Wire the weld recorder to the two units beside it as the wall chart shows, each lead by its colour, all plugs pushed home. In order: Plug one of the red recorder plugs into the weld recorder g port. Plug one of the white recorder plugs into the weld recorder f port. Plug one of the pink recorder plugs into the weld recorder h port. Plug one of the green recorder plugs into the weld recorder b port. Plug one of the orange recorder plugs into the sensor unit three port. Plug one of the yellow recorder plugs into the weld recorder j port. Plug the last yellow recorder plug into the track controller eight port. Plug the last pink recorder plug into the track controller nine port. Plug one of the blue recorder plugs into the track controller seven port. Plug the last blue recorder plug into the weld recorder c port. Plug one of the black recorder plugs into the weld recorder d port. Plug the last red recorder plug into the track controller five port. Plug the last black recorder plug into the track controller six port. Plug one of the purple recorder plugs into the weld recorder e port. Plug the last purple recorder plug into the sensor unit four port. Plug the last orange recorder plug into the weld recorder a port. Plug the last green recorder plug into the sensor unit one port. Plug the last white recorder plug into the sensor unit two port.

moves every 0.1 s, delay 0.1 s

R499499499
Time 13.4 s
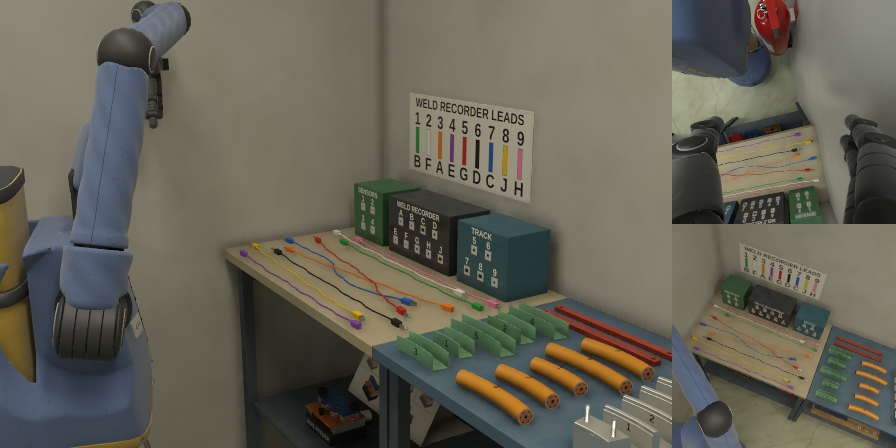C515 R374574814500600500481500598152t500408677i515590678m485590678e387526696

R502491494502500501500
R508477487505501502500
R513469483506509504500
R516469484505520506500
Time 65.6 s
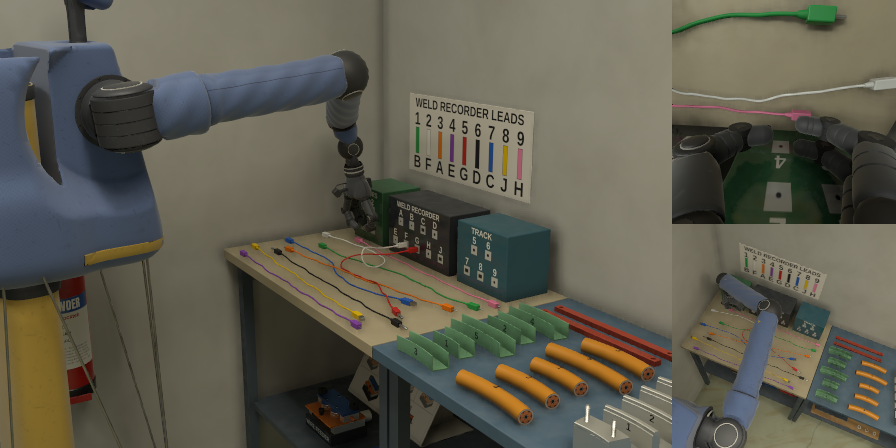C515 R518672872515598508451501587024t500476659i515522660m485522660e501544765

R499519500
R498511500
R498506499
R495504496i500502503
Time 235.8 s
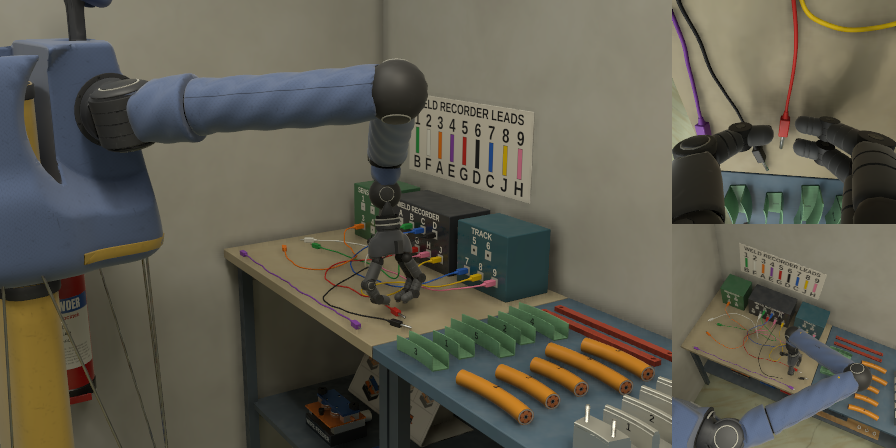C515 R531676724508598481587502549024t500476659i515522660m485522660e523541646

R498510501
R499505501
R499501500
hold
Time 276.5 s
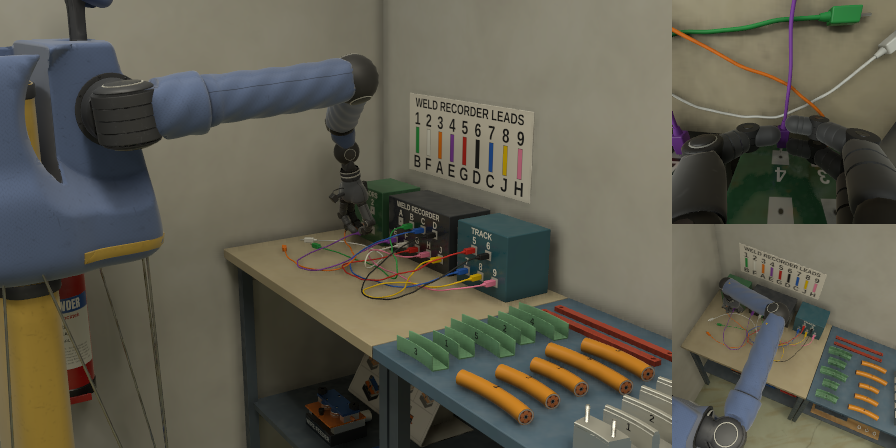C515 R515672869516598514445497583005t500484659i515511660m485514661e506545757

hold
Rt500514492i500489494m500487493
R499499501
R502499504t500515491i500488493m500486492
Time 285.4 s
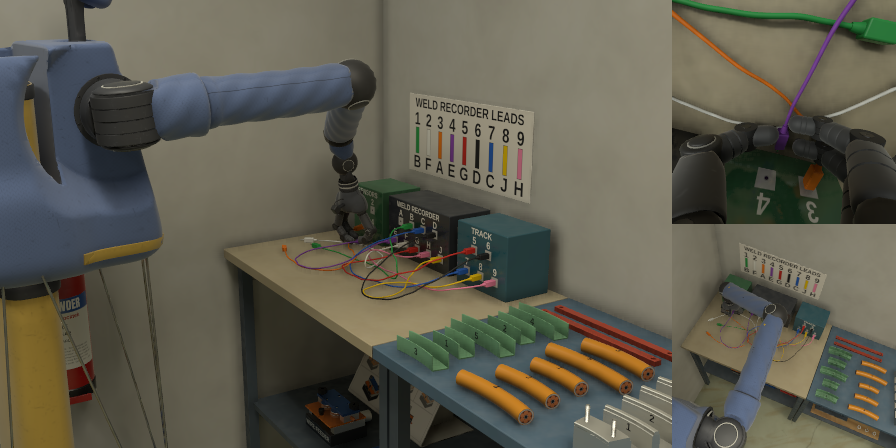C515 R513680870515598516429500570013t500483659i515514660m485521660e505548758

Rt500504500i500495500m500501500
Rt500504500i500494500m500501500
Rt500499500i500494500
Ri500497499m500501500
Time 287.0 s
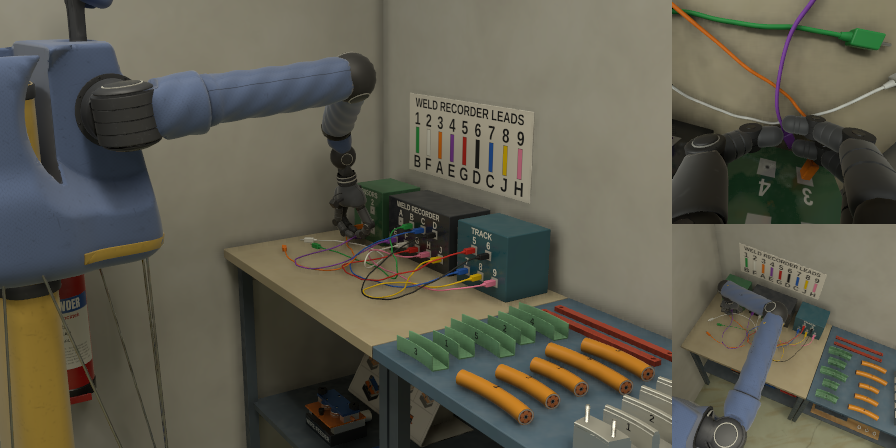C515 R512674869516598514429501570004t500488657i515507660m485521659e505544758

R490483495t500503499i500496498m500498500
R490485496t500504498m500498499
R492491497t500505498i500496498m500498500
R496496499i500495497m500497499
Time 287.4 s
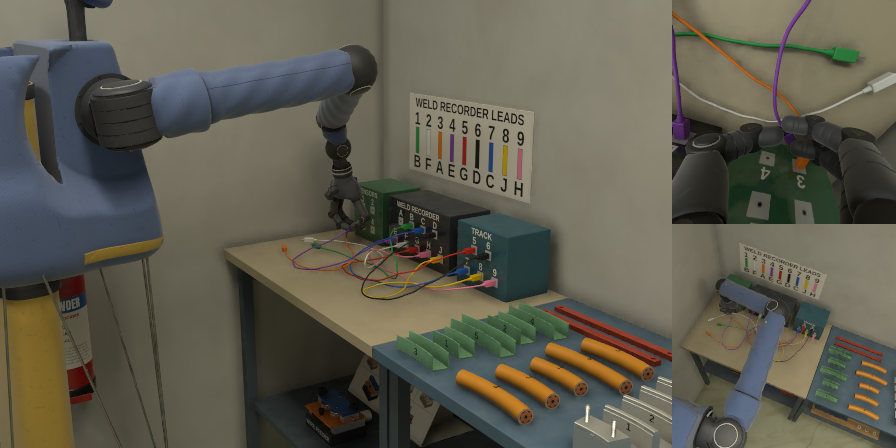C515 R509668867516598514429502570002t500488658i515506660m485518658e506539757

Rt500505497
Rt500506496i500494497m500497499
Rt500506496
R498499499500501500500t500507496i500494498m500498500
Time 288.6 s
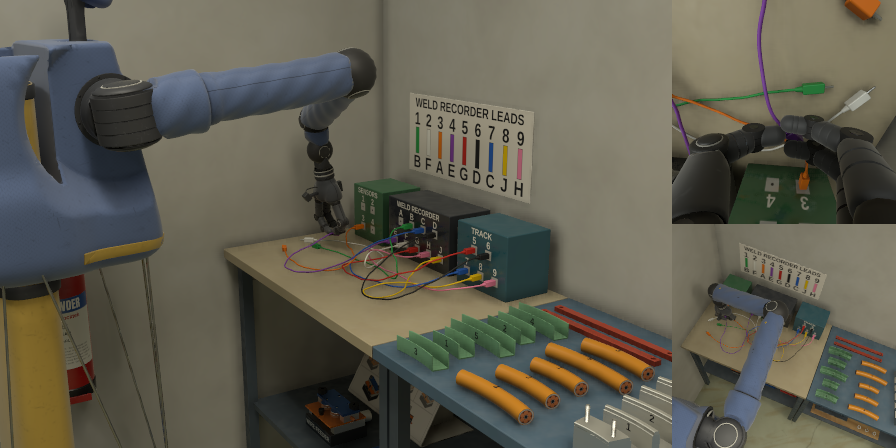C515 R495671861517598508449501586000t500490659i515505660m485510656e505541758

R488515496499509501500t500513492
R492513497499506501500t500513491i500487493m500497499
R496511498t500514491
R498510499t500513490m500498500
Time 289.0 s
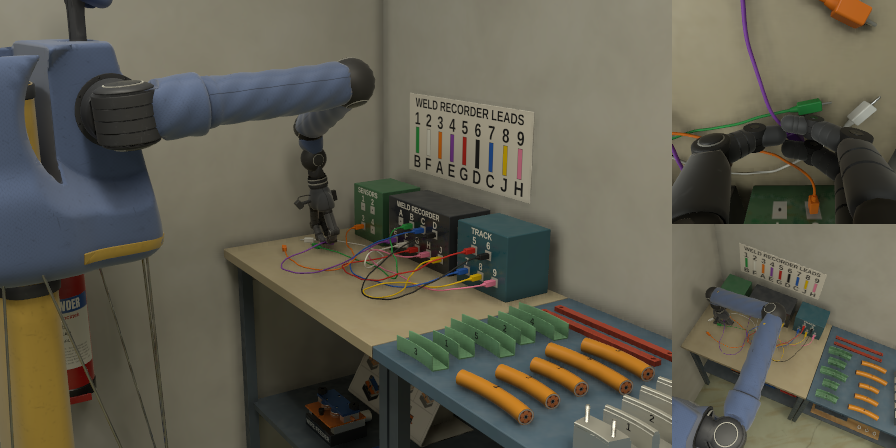C515 R491677860516599505460502592000t500491660i515506661m485507655e504547760

Rt500506494i500495496m500504502
R498502500t500491499i500511499m500514504
Rt500482500i500518500m500520504
Rt500480502i500518501
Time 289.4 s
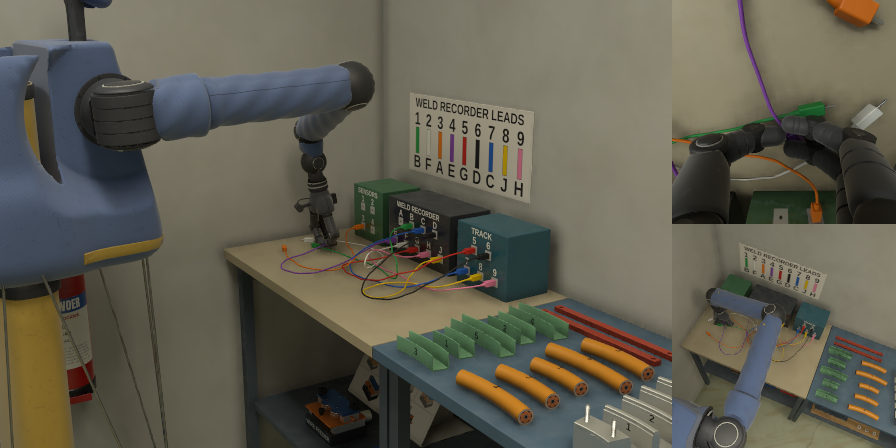C515 R491679859516599505460501592001t500488658i515508658m485514657e504549760

Rt500485502i500519502m500511502
Ri500518501m500507501
Rt500498500i500515501m500506502
Rt500500498i500511501
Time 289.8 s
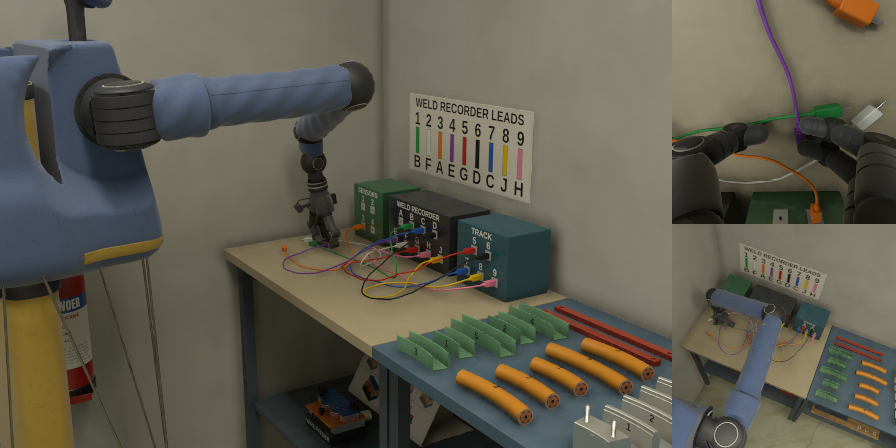C515 R491679860516599505460501592036t500470660i515529659m485528659e504549760

hold
Ri500502501
Ri500500502
Ri500498502
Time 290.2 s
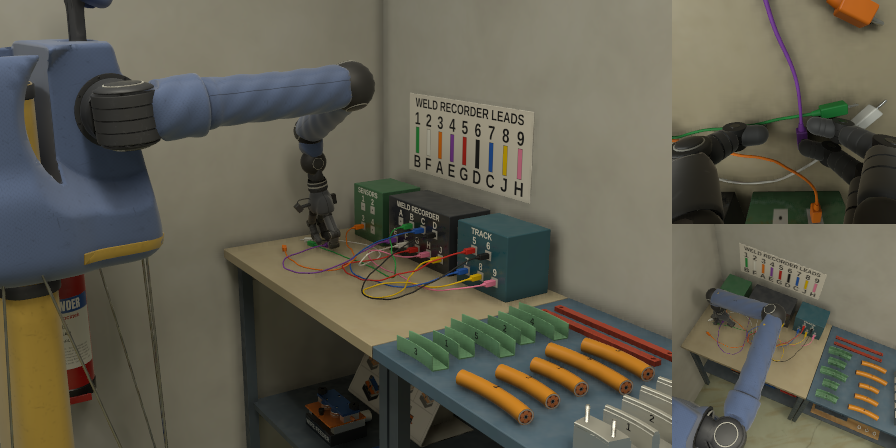C515 R491679860516599506460501592040t500470658i515535659m485529660e504549760

Ri500497502m500502502
Ri500497501
R499501500i500497501m500501501
Ri500497500
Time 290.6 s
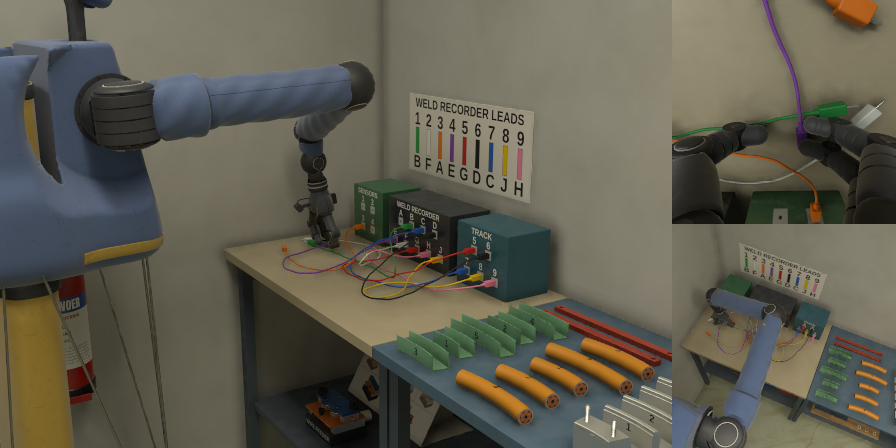C515 R491679860516599506460501592038t500470658i515532661m485529660e504549760

Ri500497500m500501501
R499499500i500497500m500500501
R499492500
R499483500e499488500
R499477500i500500499m500499500
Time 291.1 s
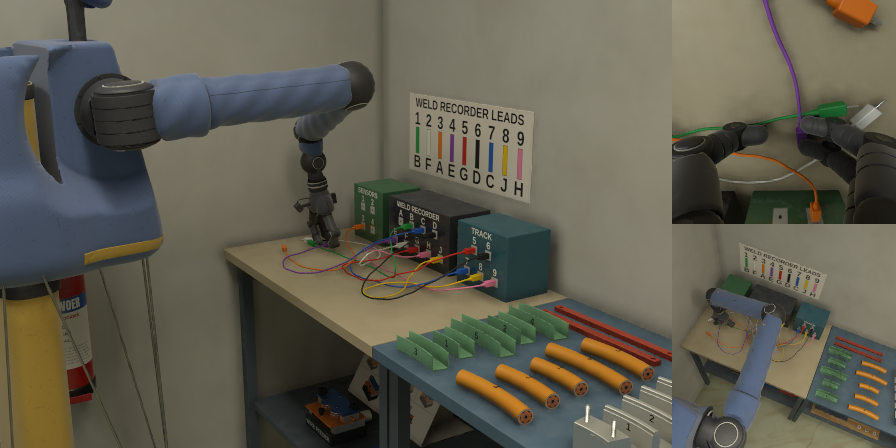C515 R491678860516599505460501592036t500470658i515528661m485529661e504549760

R499478500
R498486500m500499499
R499494501
hold
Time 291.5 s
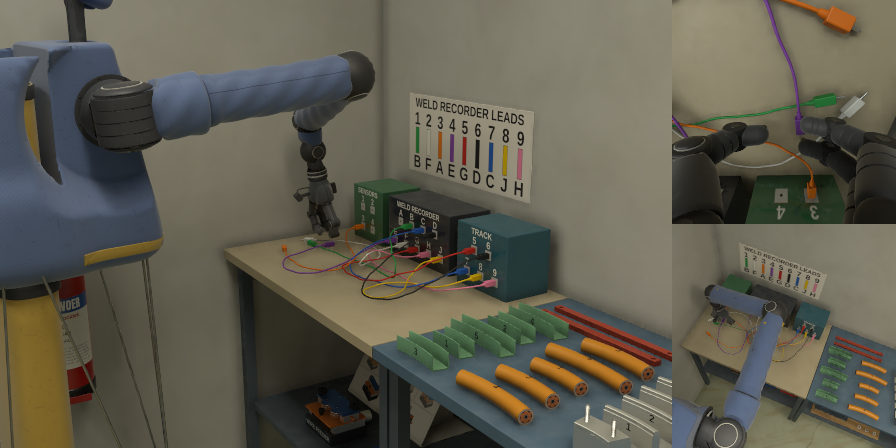C515 R491670859516599505460501592035t500470658i515528660m485529661e504543759

hold
R498501506500497499500t500504500i500496500m500496500
R497502512501495498500t500505500i500495500m500495500
R497503515501493497500
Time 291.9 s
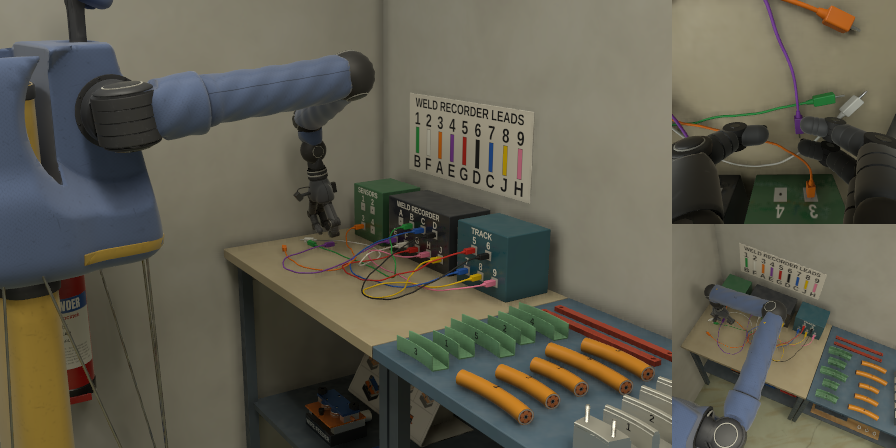C515 R491671860516599505459502591034t500471658i515527660m485528660e504543760

R498503513501494497500t500503500i500497500m500497500
R498502508t500502499i500498499m500497499
Rt500501500i500499500m500499500
Rt500502499i500497499m500497499
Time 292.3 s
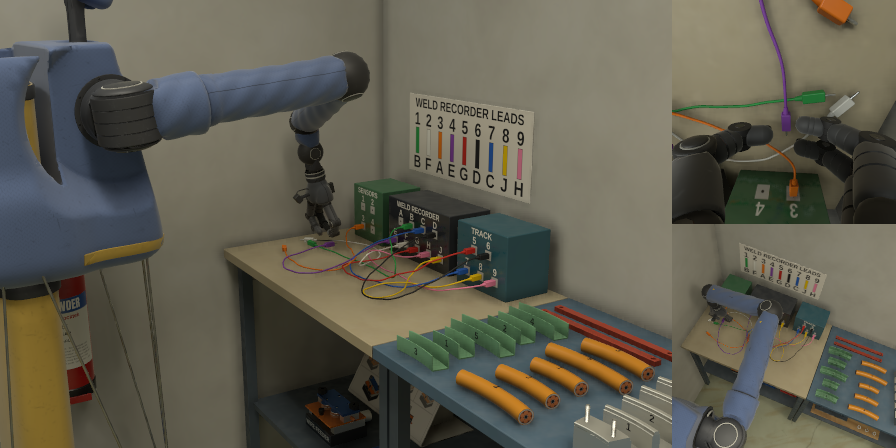C515 R490672866519598508452502588024t500476658i515523660m485523660e501544763

Rt500507497i500492498m500493498
R499500500t500500501i500500501m500500501
R498506501500501500500
R497512501500502500500t500496502
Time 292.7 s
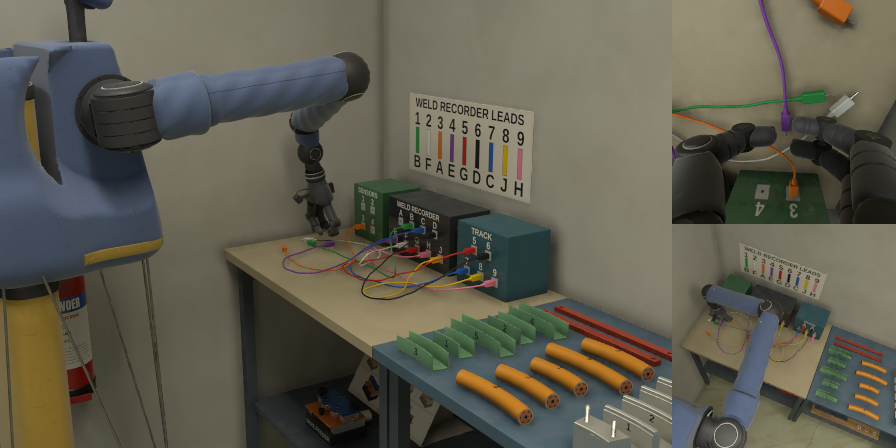C515 R491672866519598508452502588015t500480657i515518659m485518659e502544763

R497515500501502499500
R498514500501502499500i500501500m500501500
R498512500
R498510500500500500500e497508505
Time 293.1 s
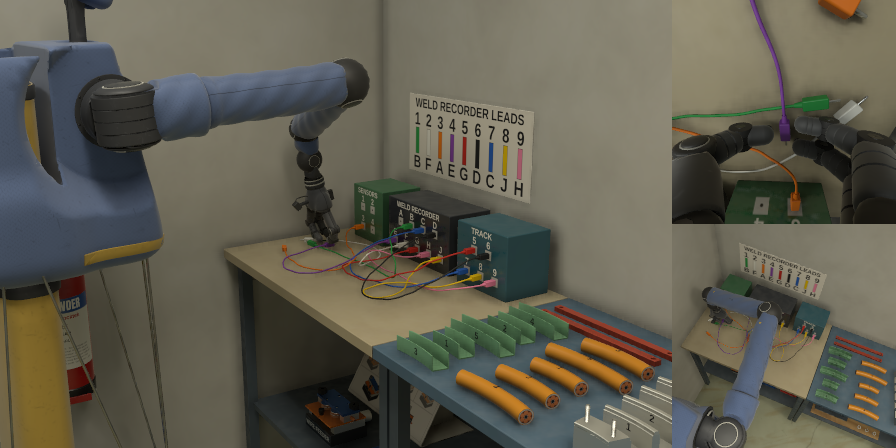C515 R490678866520598508455502589023t500476659i515521660m485522660e501548764

R499506500
hold
hold
Rt500505500i500496500m500496500
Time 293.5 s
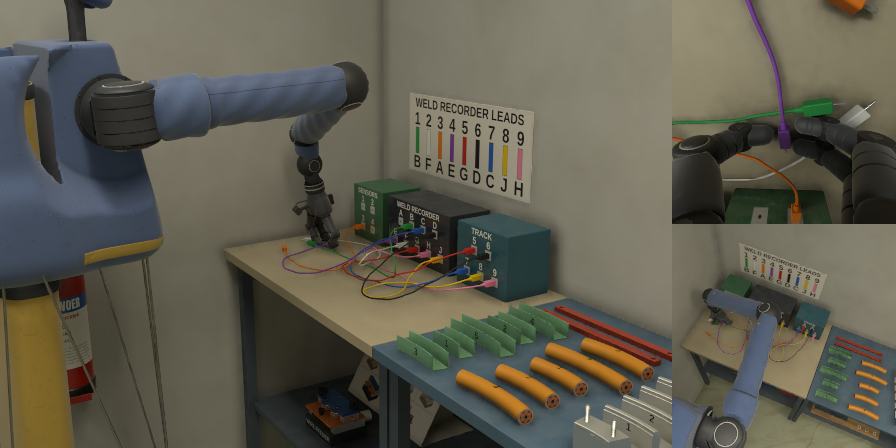C515 R490681866519598508455502589023t500476658i515522660m485522660e501550765

Rm500495500
Rt500505500i500496500m500495500
Rt500503500i500496501m500495500
Rt500503500i500496501m500495500
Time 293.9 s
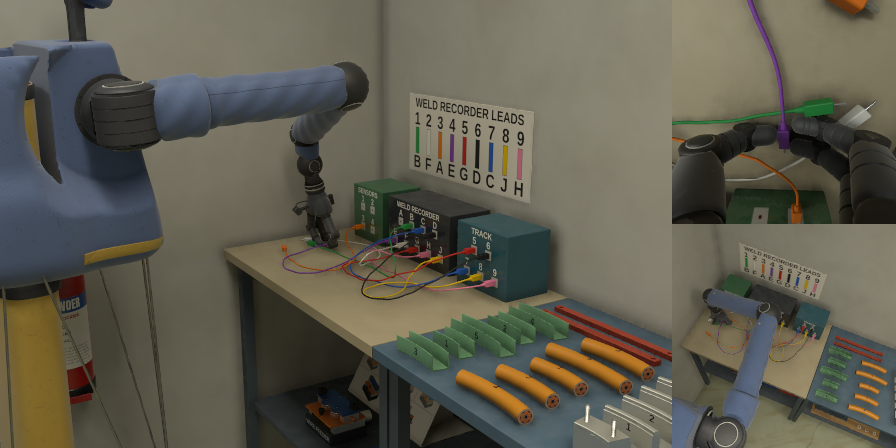C515 R490681866519598508455502589014t500481659i515518659m485517660e501550765

Rt500498500i500496501m500500499
Ri500495500
Ri500495500
Ri500495500m500501500
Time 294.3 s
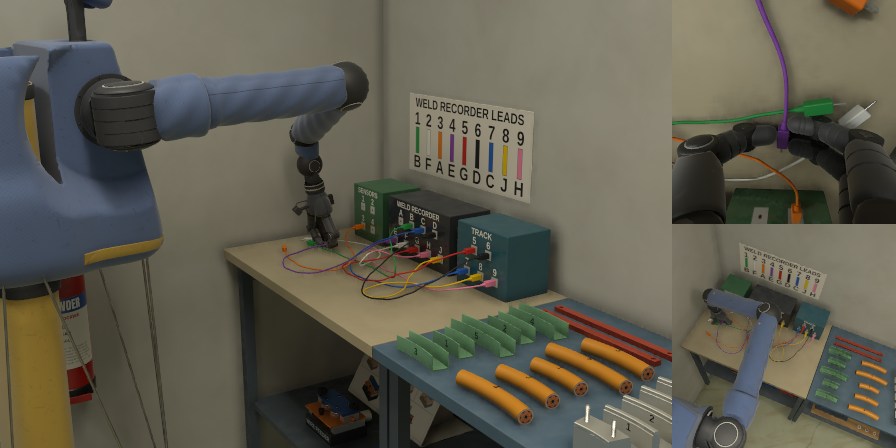C515 R490681866519598508455502589012t500480659i515512660m485516660e501550765

Ri500495500
Rt500505498i500499499m500498499
Rt500511495i500495497m500493497
Rt500516492i500491494m500489495
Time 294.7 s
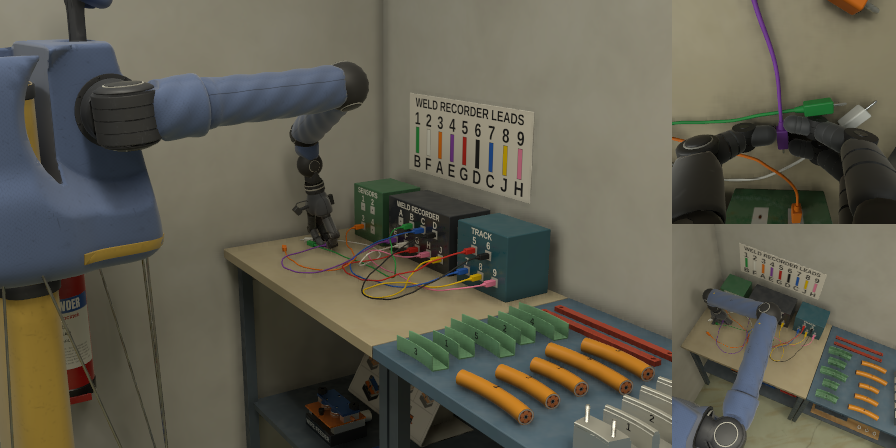C515 R490681866519598508455502589009t500481658i515509660m485516659e501550765

Rt500512494i500491495m500491496
Rm500491496
Rt500512494i500490495
Rt500512493m500490496
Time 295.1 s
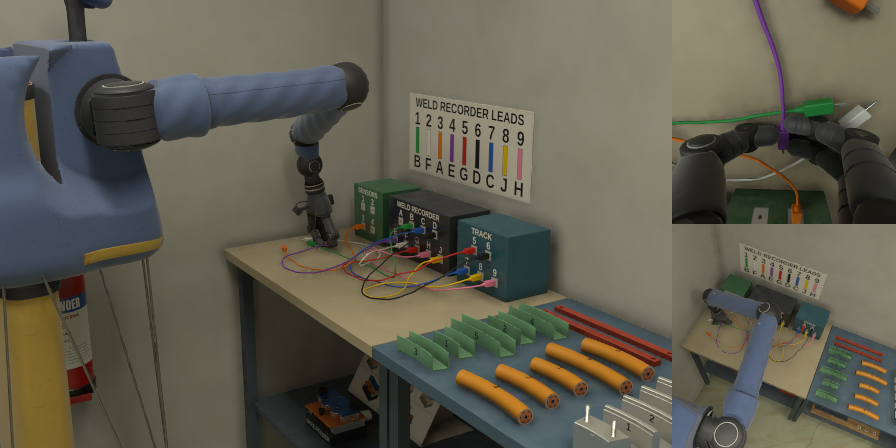C515 R490681866519598508455502589006t500483658i515509659m485515659e501550765

Rt500513493
Ri500489494m500489495
R499497500t500514492i500488494
R499487500
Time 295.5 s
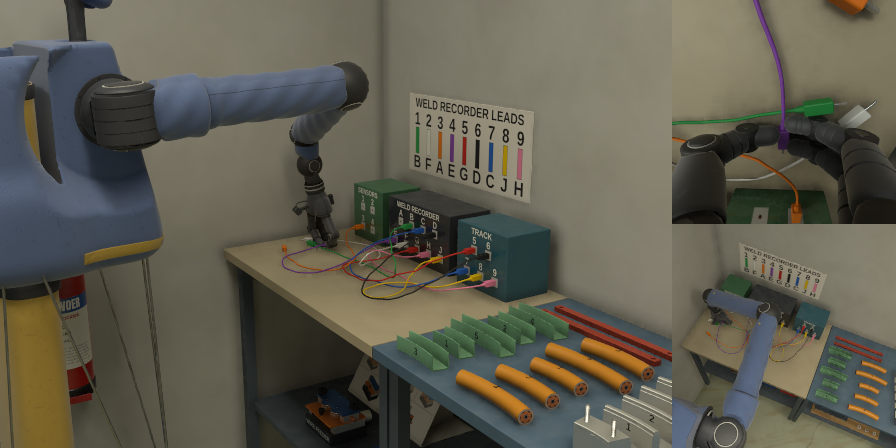C515 R490681866519598508455502589006t500484658i515510660m485515659e501550765

R500474500m500488495
R506459498501500500500t500515491i500487493
R515454496503500501500m500488494e511475481
R530472496505501502500t500517490i500486492m500487494e515487476
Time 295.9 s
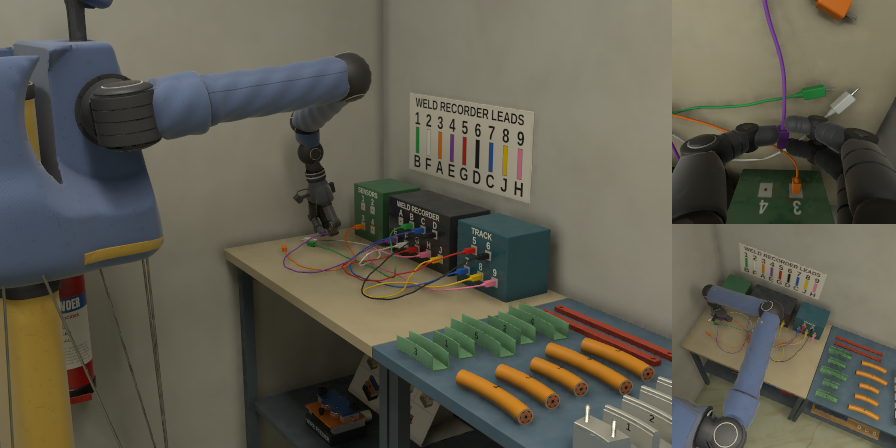C515 R492669865520598509455500589006t500483659i515509660m485513659e502544762

R540496499505501502500t500518489i500485491m500487493e515504477
R540514505503500502500e508516490
R534516511m500486493e501516501
R525514513
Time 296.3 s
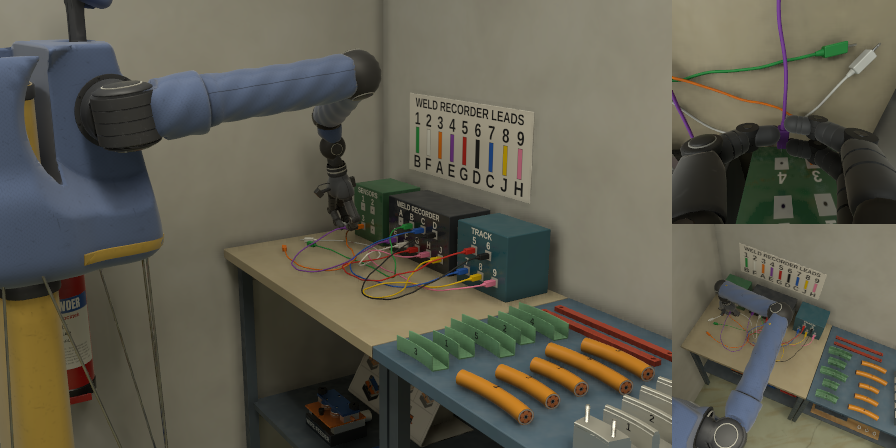C515 R507668866516598514455494589005t500484659i515509660m485513660e508542754

R518508512
R509504506501500499500
hold
R500499499
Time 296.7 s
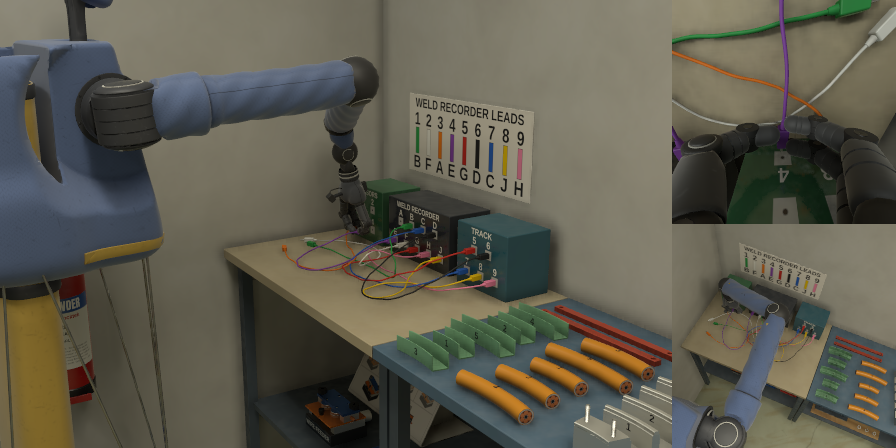C515 R515672870517598515455494589005t500484659i515509660m485513660e507546756

hold
R499499501
hold
hold
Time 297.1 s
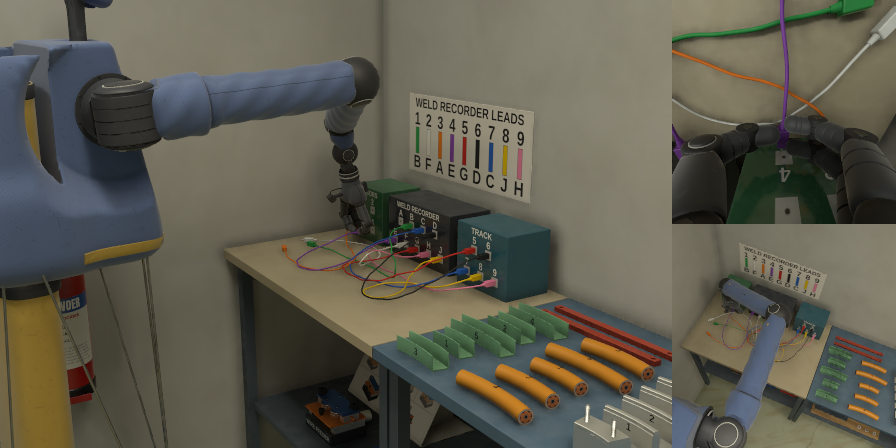C515 R515672869517597515455494589005t500484659i515509660m485513660e507546756

R498499501
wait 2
R499498500
hold
R500498501500500498500
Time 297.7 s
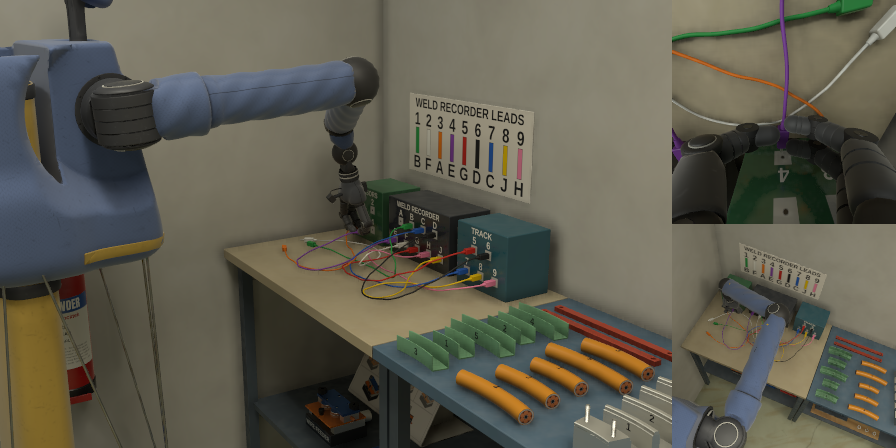C515 R515672870517597515455494589005t500484659i515509660m485513660e507546756

R501498502502499496500
R502498503502499496500
R503498502501499497500
R504498503
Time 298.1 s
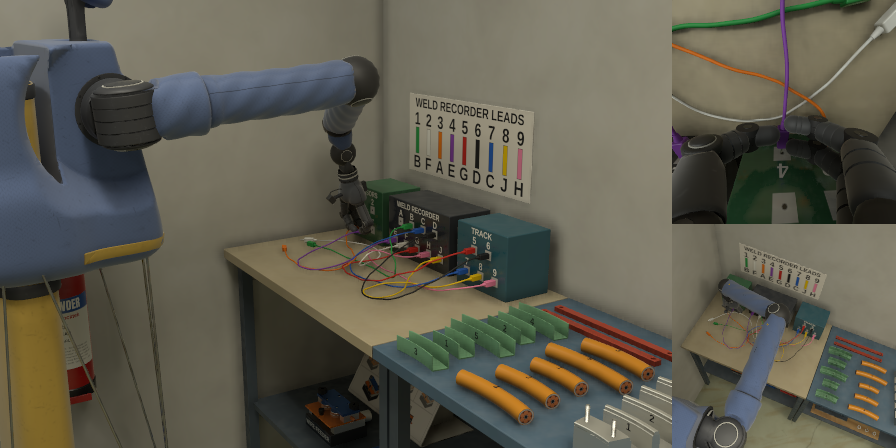C515 R516672871521596517454494589005t500484659i515509660m485513660e507546756

R505499503
R504499503
R504499502501500500500
hold
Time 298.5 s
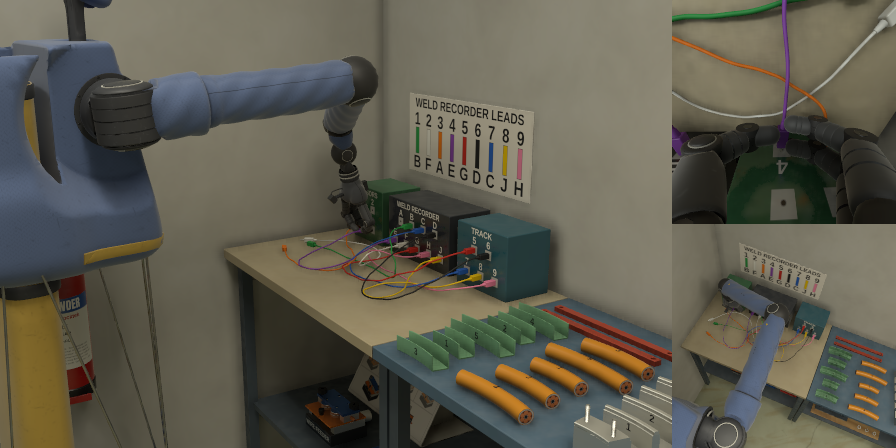C515 R517671871521596517453495588005t500484659i515509660m485513660e506546757

hold
hold
R503500502
R504500502
R505500502
